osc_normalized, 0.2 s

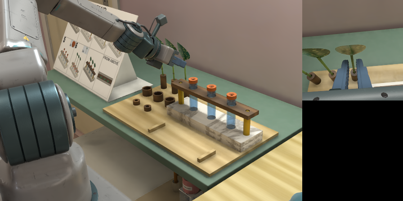R 670 324 143, 81 -3 -58, -4 -100 1, 13. Camera -136 -553 624, 55 70 -45, 77 -64 -7

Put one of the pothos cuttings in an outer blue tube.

[0.061, -0.003, -0.020, 0.000, 0.000, 0.000, 0.77]
